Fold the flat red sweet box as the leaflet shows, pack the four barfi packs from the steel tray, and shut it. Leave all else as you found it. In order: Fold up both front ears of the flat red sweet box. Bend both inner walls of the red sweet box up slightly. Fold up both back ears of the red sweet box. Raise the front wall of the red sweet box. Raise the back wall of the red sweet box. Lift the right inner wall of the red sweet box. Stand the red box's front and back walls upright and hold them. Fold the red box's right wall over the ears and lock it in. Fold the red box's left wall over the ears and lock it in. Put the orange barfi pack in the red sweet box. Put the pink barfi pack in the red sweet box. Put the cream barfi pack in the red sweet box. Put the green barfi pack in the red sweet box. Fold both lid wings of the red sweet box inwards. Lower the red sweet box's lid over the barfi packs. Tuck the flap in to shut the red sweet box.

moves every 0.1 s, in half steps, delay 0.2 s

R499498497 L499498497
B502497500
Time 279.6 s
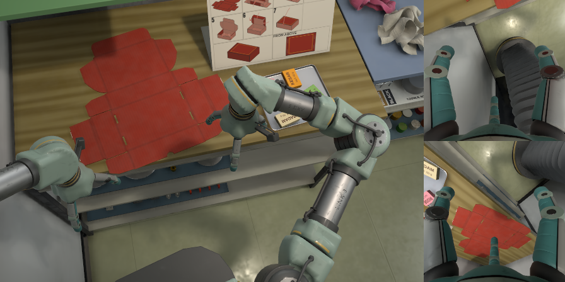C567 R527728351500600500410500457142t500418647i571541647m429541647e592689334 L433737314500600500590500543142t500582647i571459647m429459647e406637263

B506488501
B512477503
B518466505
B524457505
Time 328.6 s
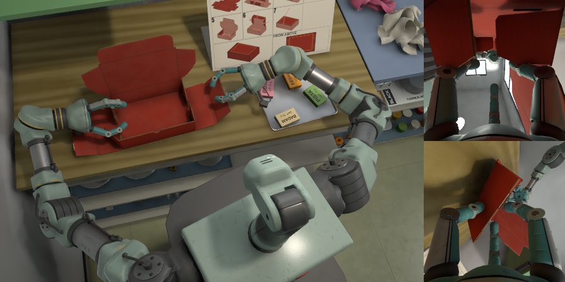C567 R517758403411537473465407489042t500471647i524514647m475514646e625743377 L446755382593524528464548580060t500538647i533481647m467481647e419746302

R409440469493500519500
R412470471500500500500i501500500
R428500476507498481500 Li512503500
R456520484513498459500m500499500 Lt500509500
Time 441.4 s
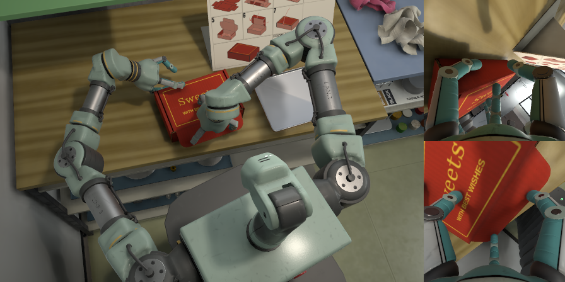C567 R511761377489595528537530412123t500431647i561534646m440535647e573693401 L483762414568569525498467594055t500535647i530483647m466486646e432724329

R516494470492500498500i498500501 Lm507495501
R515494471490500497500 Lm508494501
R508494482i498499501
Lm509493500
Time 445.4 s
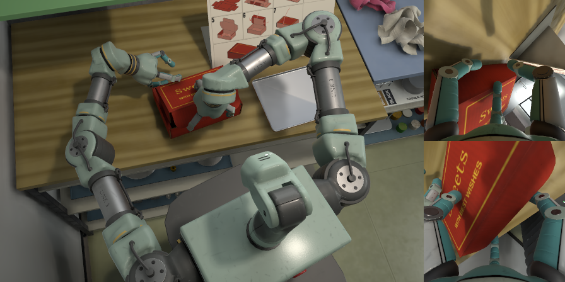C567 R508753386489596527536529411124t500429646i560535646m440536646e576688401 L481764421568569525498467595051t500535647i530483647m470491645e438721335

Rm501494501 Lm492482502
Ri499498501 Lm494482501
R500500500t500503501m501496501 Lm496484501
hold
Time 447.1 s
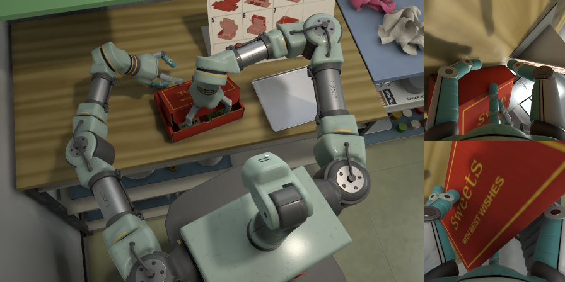C567 R506755389494599513539514409126t500426645i559535646m440535646e576690401 L481763420568569525498468595055t500535647i530483647m468480647e438721335

Ri500498501
R502508497t500507503m500497501 Lm502497500
Rt500508502i500497500m500496501 Lm501498500
hold
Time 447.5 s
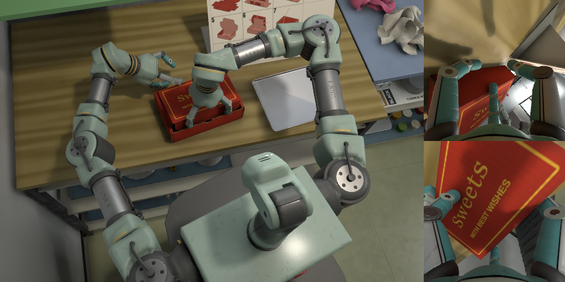C567 R507756388497600508539508408125t500428646i560536647m441536647e576691402 L481764420568569525499468595054t500535647i530483647m471481646e438721335

Rt500506502i497496501m504495501
Rm503495501 Lm500498500
R503510495489500496500t500501502i501499501m499499501
R503508495487500495500t500497501i506502500m493502500 Lm500499501
R502506492483500493500t500495500i508503499m491504499
R502504492482500492500t500496500i508502499m491502499 Lm499498501
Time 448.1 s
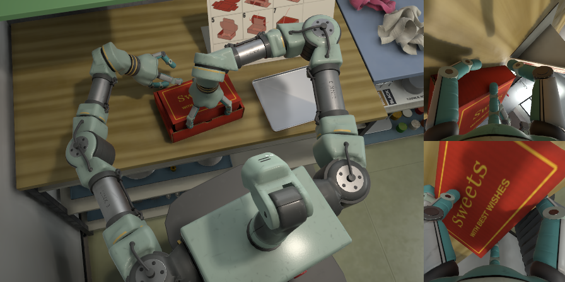C567 R507756388497600507539507408126t500426647i560536647m441536647e576691402 L481764420568569525499468595053t500535647i530483647m471482646e438721335

R503506490482498492500t500496499
R503506490483498493500t500496500i502501500m498500500
R503506490487500495500t500497499i499500500
R502506492489500496500m501500500 Lm499498500
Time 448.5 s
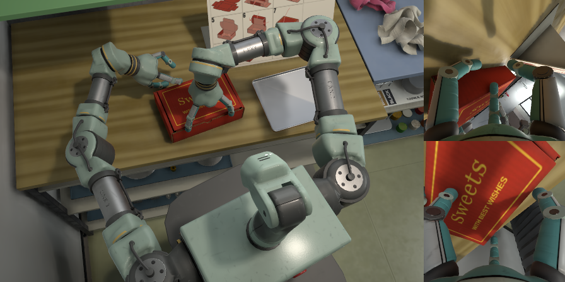C567 R507757387501600499540498408141t500423647i569539646m431539647e576692402 L481764420568569524499468595054t500535647i530483647m470482647e438721335

R501506494490500497500
R503508495491500495500 Lm499498500
Rt500502501
Rt500503502 Lm498498500
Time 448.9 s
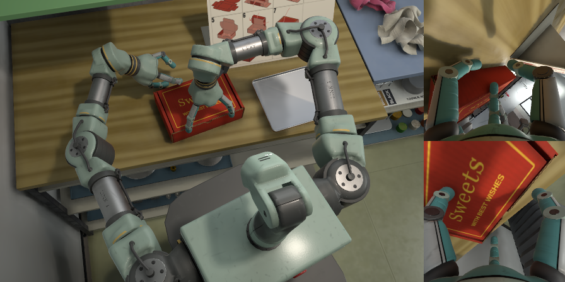C567 R508757386502600494539494408142t500419645i567539647m432539647e575693402 L481764420568569525499467595053t500535647i530483647m471482647e438722335

Rt500505502
hold
R502510497t500506502 Lm498498500
R502508497t500506502 L497494498
Rt500507502 L487488502m497498500
R503496495t500507503 L476472497498496503500
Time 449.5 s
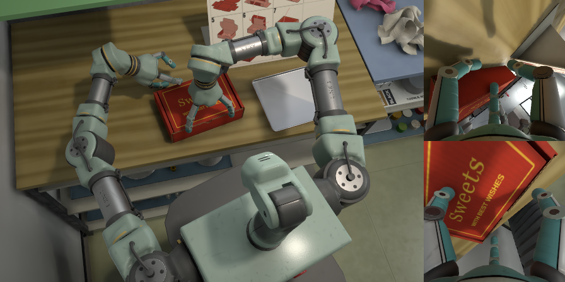C567 R508757386502600495539494408142t500419646i567539647m432539647e575693402 L481764420568569525499467595053t500535647i530483647m470483646e438722335

R503476495t500507503 L467452478495486509500m500501500
R511448497t500507503 L459432455491476516500e428476457
R525418505497502501500t500503501 L454416433489470519500
R551408516500506504500t500497499 L454412417487468522500t500508500i507496500m494497500
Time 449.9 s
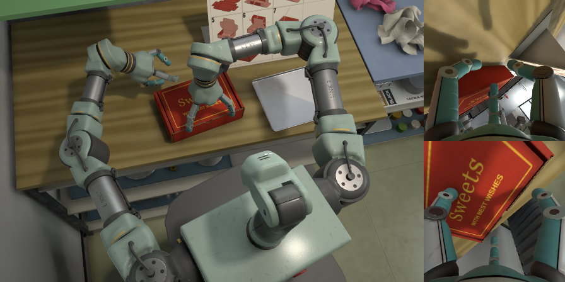C567 R508755386503600493539492408138t500425648i567539647m432539647e575692402 L477760419564572526496469595055t500535647i530483647m468481646e436719334

R582422530503510506500t500496498 L458418406486470524500t500517500i514491500m487492500
R607442542505514508500 L465434394483474525500t500517500i515491500m486492500
R619454550506516510500 L472454386482480527500
R621458551506516510500 L474466383482486527500
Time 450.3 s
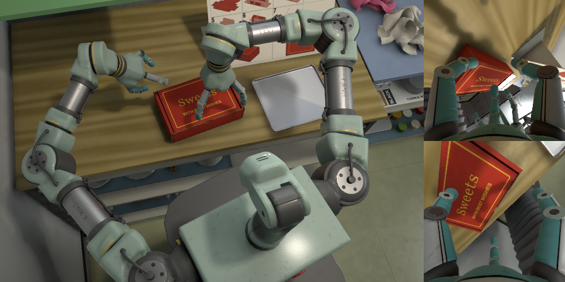C567 R518741390501600494536494407139t500423647i567539647m432539647e585684401 L468746405548582531482475595074t500546647i538478647m461478647e419712322

R616460548507516509500 L477474382485490526500
R601464541507514509500 L479480395487492522500
R578472530506510506500 L483486418488494516500
R550480518502506504500 L489490447491496511500
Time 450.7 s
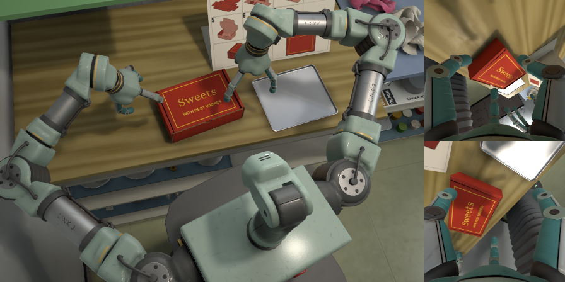C567 R538734399494600497527499404140t500422647i567539646m432539647e609682396 L463740385532591527476480595089t500553647i546473647m455474646e409702311

R524490510 L495494474
hold
hold
hold
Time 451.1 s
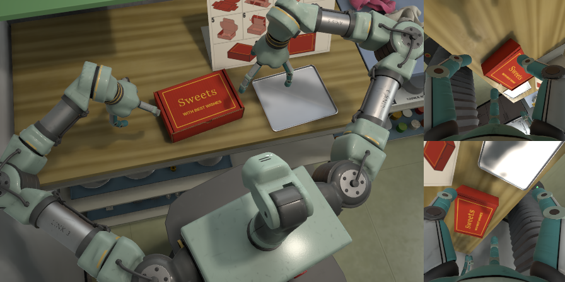C567 R547731403491600499523501403140t500422647i567539646m432539647e621682391 L461739376525594524475483595090t500553647i546473647m455474646e406698306

hold
R500496496
hold
R500496496 L501496498
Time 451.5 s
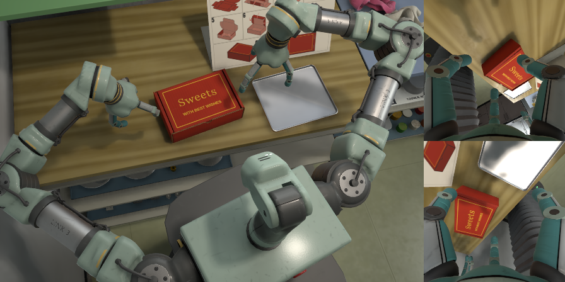C567 R547731403491600499523501403140t500422647i567539646m432539647e621682391 L461739376525594523475483595090t500553647i546473647m455474646e406698306

R499496495
hold
hold
hold
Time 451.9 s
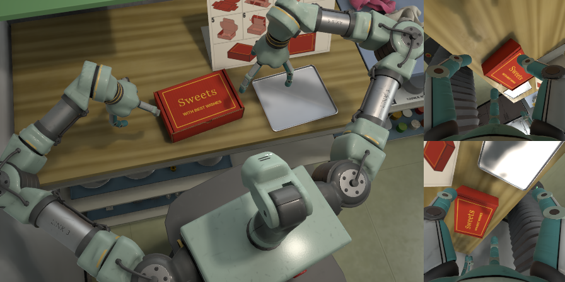C567 R547731402491600499523501403140t500422647i567539646m432539647e621682391 L461739376525594523475483595090t500553647i546473647m455474646e406698306

hold
L501498498
hold
hold
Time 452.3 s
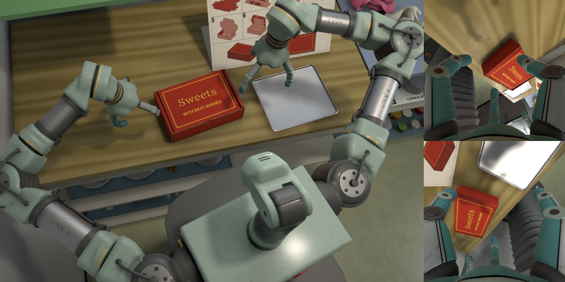C567 R547731402491600499523501403140t500422647i567539646m432539647e621682391 L461739376525594523475483595090t500553647i546473647m455474646e406697306

done
